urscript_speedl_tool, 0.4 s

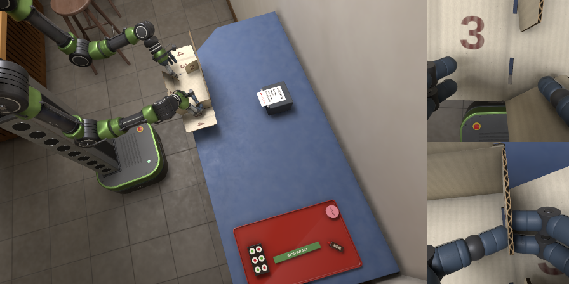R -161 1100 602, 66 73 17, 26 -1 -97, 0, tips 0 2 124, 12 16 129, -12 16 129. L -299 1093 811, 32 95 5, 25 -3 -97, 75, tips 0 47 146, 12 -45 147, -12 -46 147. Base. Camera 1137, -8 93 34, 100 9 0

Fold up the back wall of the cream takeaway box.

speedl(in_tool([0.000, 0.000, 0.000, 0.00, 0.00, 0.00]), a=5) # right
rq_move(255) # right
set_thumb([0.000, 0.000, 0.000]) # right
set_index([0.000, 0.000, 0.000]) # right
set_middle([0.000, 0.000, 0.000]) # right
speedl(in_tool([-0.013, 0.033, -0.058, 0.02, 0.01, 0.00]), a=5) # left
rq_move(125) # left
set_thumb([0.000, -0.023, -0.002]) # left
set_index([0.000, 0.018, -0.002]) # left
set_middle([0.000, 0.017, -0.001]) # left
set_base([0.000, 0.000, 0.000])
